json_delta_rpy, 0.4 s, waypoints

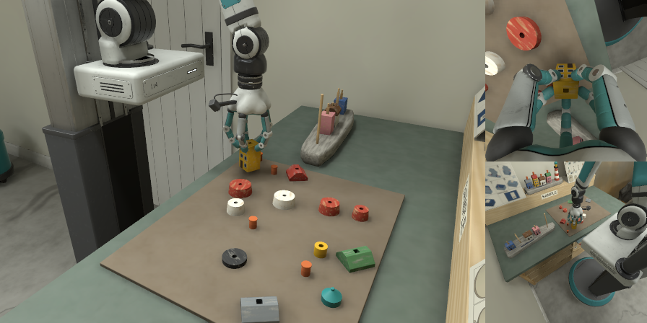R 401 14 911, 0 0 -100, -3 100 0, 41, tips 0 -28 146, 26 -9 146, 17 23 146, -17 24 147, -27 -9 146. Base. Camera 741 -794 1292, -36 82 -44, 91 41 1

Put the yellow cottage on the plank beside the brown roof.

{"arm": {"position": {"x": 37.0, "y": 118.7, "z": 78.1}, "rotation": {"roll": 0.0, "pitch": 0.2, "yaw": -13.0}, "grip": 0.17, "thumb": {"thumb_x": 0.0, "thumb_y": 5.2, "thumb_z": -2.1}, "index": {"index_x": -5.4, "index_y": 3.6, "index_z": -2.2}, "middle": {"middle_x": -5.4, "middle_y": -6.5, "middle_z": -3.2}, "ring": {"ring_x": 4.8, "ring_y": -7.5, "ring_z": -3.4}, "little": {"little_x": 7.3, "little_y": 2.8, "little_z": -3.2}}, "base": {"forward": -0.1, "left": 0.2, "turn_left": 0.0}}
